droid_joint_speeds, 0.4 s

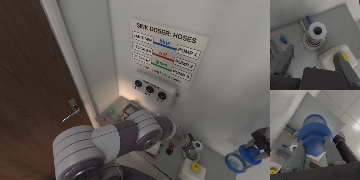R joints 16 19 22 92 0 47 -145, 451 -298 349, 1 0 -100, -77 -64 -1, 41. L joints -32 -5 96 54 76 6 -84, 424 -69 213, 40 -38 -83, -67 -74 1, 92. Torso joints 840. Base. Camera 11 41 939, 62 35 -70, 49 -87 0

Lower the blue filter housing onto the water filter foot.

[-0.27, -0.01, -0.08, 0.12, -0.01, -0.05, 0.02, 0.99, 0.24, -0.46, 0.04, 0.67, 1.66, 0.33, -2.06, 0.02, -0.002, 0.000, 0.000, 0.000]
